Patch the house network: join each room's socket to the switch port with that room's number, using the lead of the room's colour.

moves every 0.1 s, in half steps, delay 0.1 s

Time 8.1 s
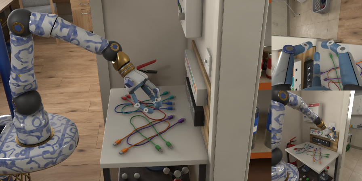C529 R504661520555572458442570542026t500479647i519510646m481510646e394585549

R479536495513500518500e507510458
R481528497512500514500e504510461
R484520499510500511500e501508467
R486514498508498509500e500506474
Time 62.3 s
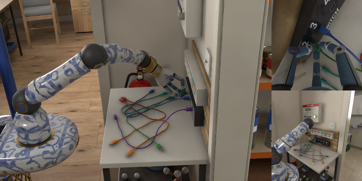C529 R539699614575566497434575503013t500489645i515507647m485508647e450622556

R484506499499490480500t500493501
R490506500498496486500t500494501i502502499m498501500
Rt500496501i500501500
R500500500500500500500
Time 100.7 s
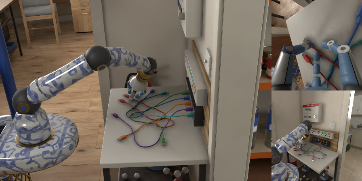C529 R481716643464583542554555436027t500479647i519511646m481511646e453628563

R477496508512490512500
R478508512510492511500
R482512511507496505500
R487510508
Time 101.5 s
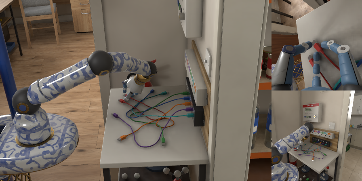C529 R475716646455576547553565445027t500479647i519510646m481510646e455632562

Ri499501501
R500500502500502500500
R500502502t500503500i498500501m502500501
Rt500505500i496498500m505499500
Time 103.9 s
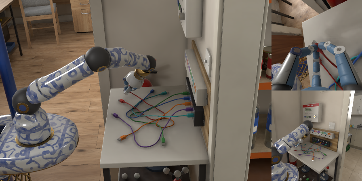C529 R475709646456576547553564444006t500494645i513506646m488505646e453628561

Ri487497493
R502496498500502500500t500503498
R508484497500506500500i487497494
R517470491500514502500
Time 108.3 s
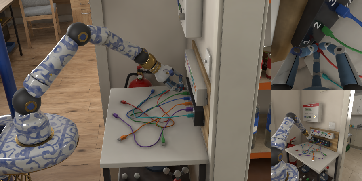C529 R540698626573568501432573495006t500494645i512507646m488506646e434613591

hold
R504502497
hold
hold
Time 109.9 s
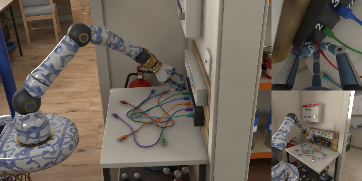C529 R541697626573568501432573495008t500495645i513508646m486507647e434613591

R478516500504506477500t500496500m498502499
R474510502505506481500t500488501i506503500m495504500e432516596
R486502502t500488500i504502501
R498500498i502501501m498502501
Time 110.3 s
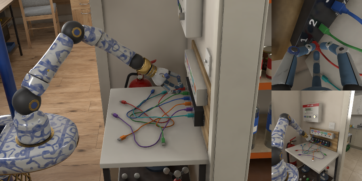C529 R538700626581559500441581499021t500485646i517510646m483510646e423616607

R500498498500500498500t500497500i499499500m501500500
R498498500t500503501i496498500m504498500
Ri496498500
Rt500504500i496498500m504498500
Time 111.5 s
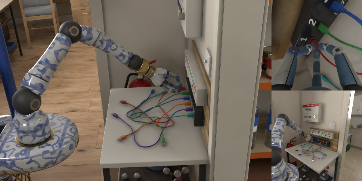C529 R538699626581558500442581499005t500490645i510505646m490505646e422616608

R510496498m514492492
R514496500t500510495i484491491m515492491
R520496499t500505498i490493494m510494495
R522496498500500500500t500501500i493494496m507496497
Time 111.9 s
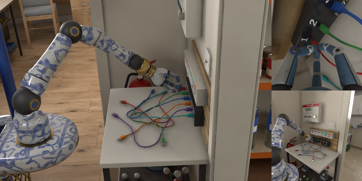C529 R538699626581559500441581499003t500494644i509508646m490506646e424616606

R526496498
R524498496
R520500497
hold
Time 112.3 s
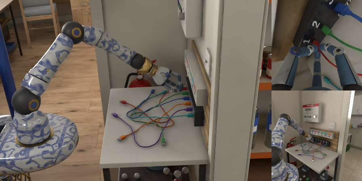C529 R540698626580559500441580499005t500494644i510509647m490507647e426616604

Ri492492496m508494496
Rt500501500i491491495m509493495
R517500495t500502499i489490494m510492494
R519500495t500503498i488490493m511492493
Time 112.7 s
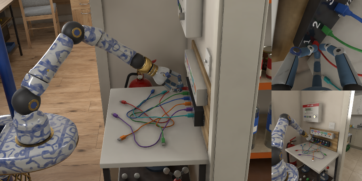C529 R540698626580559500441580499005t500495644i510509647m490508647e426616604

R521500495t500504498i487489492m512491492
Rt500504498i486488492m513490492
Rt500504498i485487491m514489491
Rt500505497i484487490m516489490
Rt500506497i483486489m517488490
R514500498m518487489
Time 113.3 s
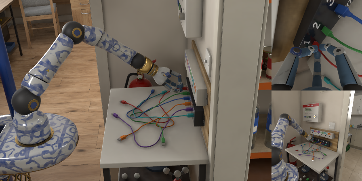C529 R540698625580560500440580499004t500496643i510510647m490508646e426615604

R502500500t500507496i481485488m519487488
R498500500t500505497i484487489m516488489
Rt500496500i493493495m507495495
R502498500t500487503i505500499m496502499
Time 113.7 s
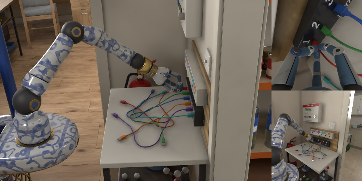C529 R540698625581559500441581499004t500495644i510508647m490506647e425615605

Rt500485503i509503500m492505500
Rt500487503i510504501m490505501
Rt500494501i507503501m493503501
Ri502501500m498501500
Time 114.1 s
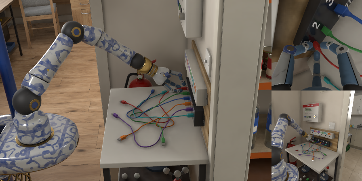C529 R540698625581559500441581499025t500479647i518510647m482510646e425615605

hold
R494490501500496500500
R480472501500490500500
R471464497500484502500e474462478
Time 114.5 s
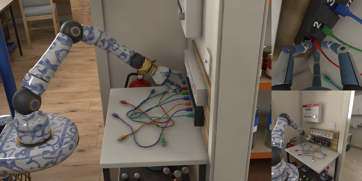C529 R539696626581559502441581498027t500478647i519511647m481511646e424615605

R471472495500476502500
R473480494499472504500
R471478497501470504500
R465484499501462504500
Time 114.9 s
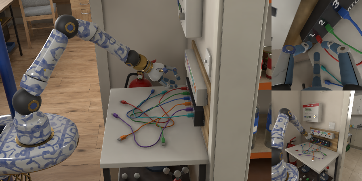C529 R531690626577561518441579485027t500478647i519511647m481511646e423603589

R461488496499452504500
R457492497499446506500
R455500499499442506500
R459504498499440504500
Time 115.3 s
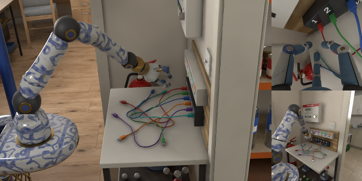C529 R522690626565564541447577465027t500478647i519511647m481511646e427599568

R461506496499440504500
R463508496499440504500
R465510497499438504500
R465512497497438505500
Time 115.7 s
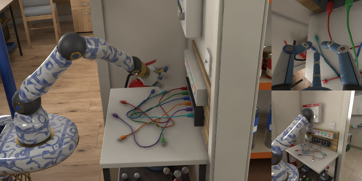C529 R512692626540567563466574442027t500478647i519511647m481511646e435607542

R463512498496440503500
R462512500496440503500e537560464
R464514500496442503500
R464516500496442503500
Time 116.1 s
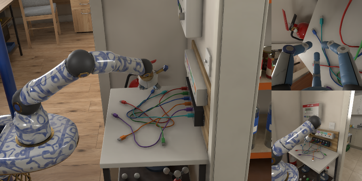C529 R502695626504571571497571429027t500478647i519511647m481511646e444621531

R460514502496440501500
R458514503494440499500
R454516503494442499500
R452516506496442499500
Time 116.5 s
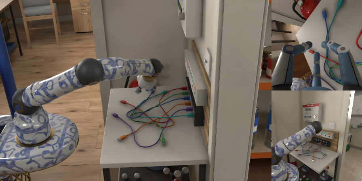C529 R492698626474574562529568432027t500478647i519511647m481511646e451629535

R448518504496442499500e526532536
R446522505496446499500e520528533
R450526506496458499500e515520530
R461528506498472498500
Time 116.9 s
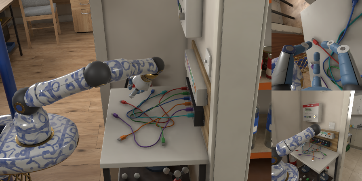C529 R480703627453576546554565447027t500478647i519511647m481511646e455635542

R473530506
R485524505500496500500
R494510501
hold
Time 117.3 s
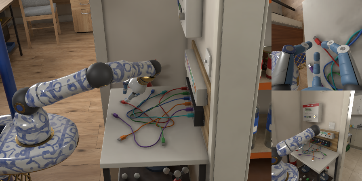C529 R476708628451576542558565450027t500478647i519511647m481511646e456636543

hold
R491514506498504498500
R481528509495506497500
R478530512497504496500
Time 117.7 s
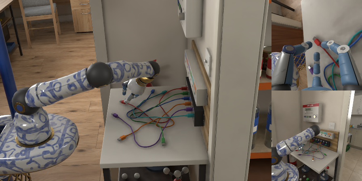C529 R474711629453577542557563448027t500478647i519511647m481511646e456636543

R482528513497504496500
R486522512
R489516510
hold
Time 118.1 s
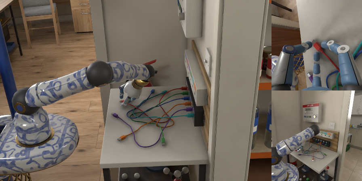C529 R471716631454579542557562446027t500478647i519510646m481511646e456636544

R498502500
R500502500t500503500i498500501m501500501
Rt500506500i496499501m503499501
Rm504499501
Rt500506500i495498500m504498500
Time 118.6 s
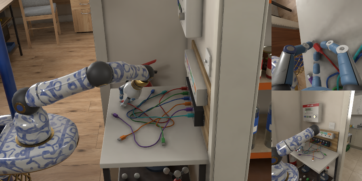C529 R471717631455579542557562446022t500481647i517509647m483509646e456636544

Rt500506500i495498500m505498500
Rt500506500i495498500m505498500
Rt500506500i499500500m500501500
Rt500502499i497500499m502500499
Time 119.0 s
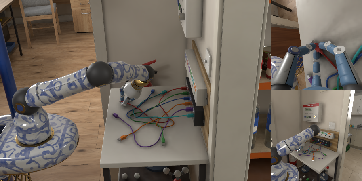C529 R471717631455579542557562446011t500489647i513507648m486507647e456636544

Rt500503498i493497497m507497497
Rt500506496i488494494m512494494
Rt500508496i486493493m514493493
hold
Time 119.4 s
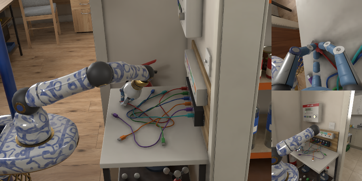C529 R471717631454579542557562446009t500491646i513506647m487506647e456636544

R500498500
R500490500i486495493m513495493
R500480500e497494494
R498468500t500505497m514495493e495490493
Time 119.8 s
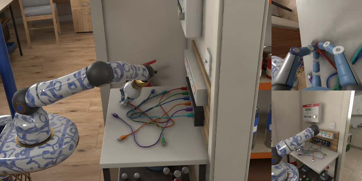C529 R471716631454579542557562446007t500493645i512505647m487506647e456635544

R498462500
R500474500
Rt500504498i486496493m513496494
R500498500
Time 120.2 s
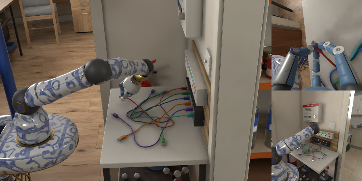C529 R471709631455579542557562446007t500493645i512505647m487506647e454633543

hold
R502496500m514496493
R508480497500504500500
R517462495502512500500
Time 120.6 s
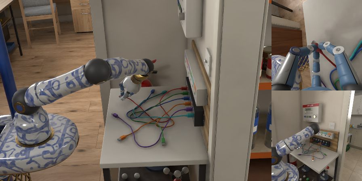C529 R471708631455579542557562446007t500493645i512506647m487506647e454632543

R531452491502528502500
R542448487503544504500
R546452484503552504500t500503499i485496492m514497493
R542460487504554501500e466462465
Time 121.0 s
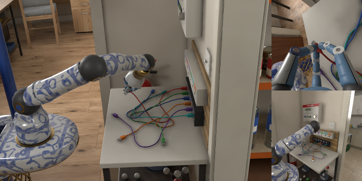C529 R477699630463578551545563437007t500493645i512506647m487506647e450626539

R541466489504554501500e464464467
R537468488504552501500e462460478
R535468488504552501500e459456486
R533470491504552499500e457454495
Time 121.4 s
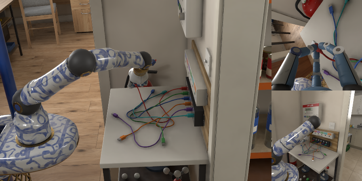C529 R488690627490575565511566425007t500493645i512506647m487507647e440615532

R533470491504554499500e454450503
R531470493504554499500t500502499i485497492m515496493e454450514
R533470493504554499500t500501499
R531472493504554499500i484497492
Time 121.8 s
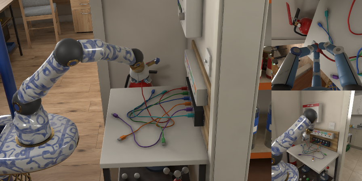C529 R495685626514574566484567428007t500493645i512506647m487507647e432607533

R530472495502554498500
R532474495502552498500t500501500m515497492
R532472495502552498500
R534472495502554498500
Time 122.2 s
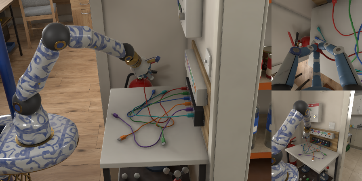C529 R503679624540572557458569442007t500493645i512506647m487507647e422596544

R528474498501548496500
R526474496499542496500
R525478494500538498500
R524480496500532498500
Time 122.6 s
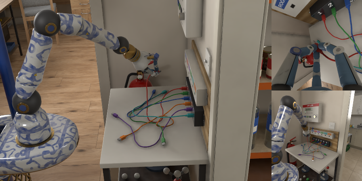C529 R511673622559570539441571462007t500493645i512506647m487507646e411590563

R522484497498528498500
R522484497498528498500
R526486498498530498500
R538486496497536496500
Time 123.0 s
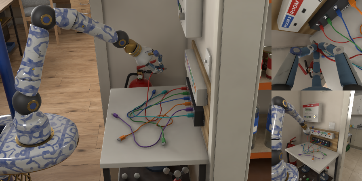C529 R517668620568569524434572479007t500493645i512506647m487507646e403592585

R550482496497542496500
R553484504497538494500
R554494506497528494500m516497493e511618634
R545506505497516496500e524598587
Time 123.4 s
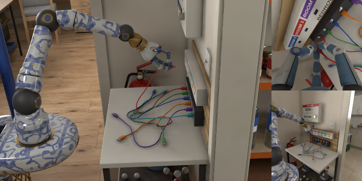C529 R527665618573568505432573497007t500493645i512506647m487507646e401605609

R535512504498504498500e527560540
R520510499m516497492
hold
hold
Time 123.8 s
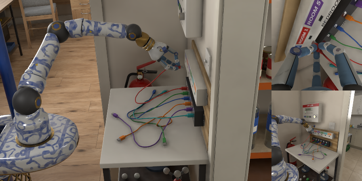C529 R535667619574567499433574500007t500493645i512506647m487507647e406619621

hold
hold
hold
hold
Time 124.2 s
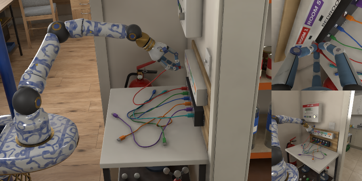C529 R534667619574567499433574500007t500493645i512506647m487507647e406619621

hold
hold
hold
hold
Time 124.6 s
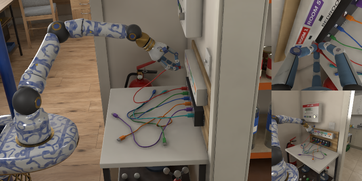C529 R534667619574567499433574500007t500493645i512506647m487507647e406619621

hold
hold
hold
hold
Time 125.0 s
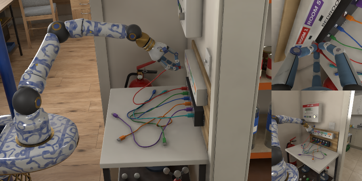C529 R534667619574567499433574500007t500493645i512506647m487507647e406619621

hold
hold
hold
hold
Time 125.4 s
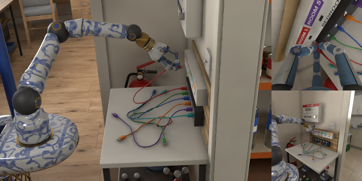C529 R534667619574567499433574500007t500493645i512506647m487507647e406619621

hold
hold
hold
hold
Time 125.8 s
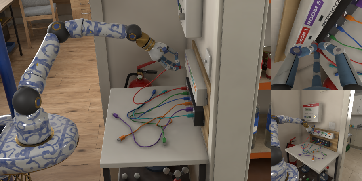C529 R534667619574567499433574500007t500493645i512506647m487507647e406619621

hold
hold
R506500497498500502500
R514500496496500503500
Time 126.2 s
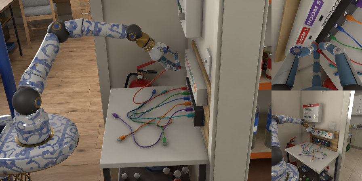C529 R535667619574567499433574500007t500493645i512506647m487507647e407620621

R517500495
R516500499
R514498500
R512500500
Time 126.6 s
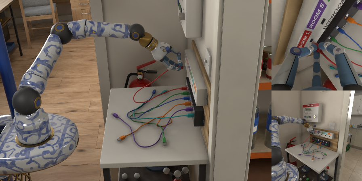C529 R538667618573568498432573499007t500493645i512506647m487507647e410621621

R512500500
R512500500
R508500501
hold
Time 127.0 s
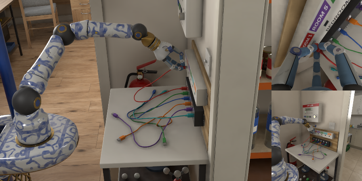C529 R540667618573568498432573499007t500493645i512507647m487507647e413622620

hold
hold
hold
Ri488497494m512497494
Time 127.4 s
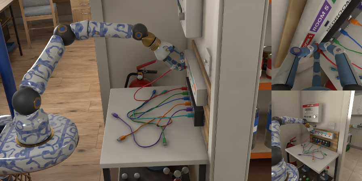C529 R540667618573568498432573499007t500493645i512507647m487507647e413622620

Ri496499498m504499498
Rt500499500i501500500m499500500
Rt500498500i501500500m499501500
Rt500497500i501501500m499501500
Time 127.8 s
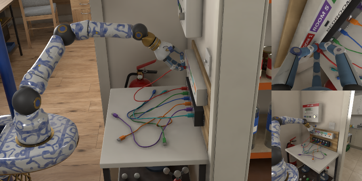C529 R541667618573568498432573499009t500493645i513508647m486508647e413622620

R500500498t500497500i501501499m498501499
Rt500492501i504503500m496503500
Rt500491501i505503500m495503500
Rt500492501i503501500m497502500
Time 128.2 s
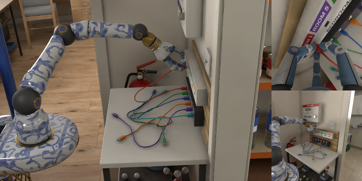C529 R541667618573568498432573499015t500489645i515509647m484509647e413622620

Rm500500499
Ri499500500m502499500
hold
R498500500500500498500t500499500
R486504500500500488500
